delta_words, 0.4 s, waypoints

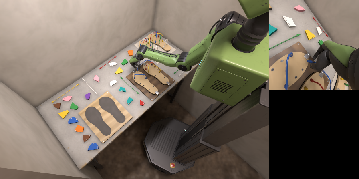R 30 1048 788, 31 95 -5, -82 29 50, 7, tips 15 31 125, 15 63 126, 7 43 75, -10 40 66. Base. Camera 1105, 1 87 49, 100 -1 0

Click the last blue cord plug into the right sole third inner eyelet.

R right 1 down 4 tipaway 0t500500500i500500500m500500499r500500500 B500500500
